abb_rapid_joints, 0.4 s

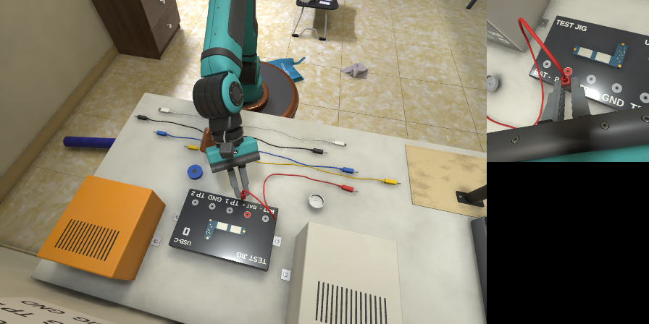R joints -9 4 108 29 32 136, 791 175 87, 55 35 -76, 54 -84 0, 11. Camera 998 235 607, -48 -13 -87, -25 97 -1
MoveAbsJ [-9.0,4.2,108.5,29.2,32.2,136.1], vmax, fine, tool0;
g_MoveTo 10.9;

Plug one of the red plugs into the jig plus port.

MoveAbsJ [-10.0,6.9,106.8,30.5,30.2,135.6], vmax, fine, tool0;
g_MoveTo 0.1;
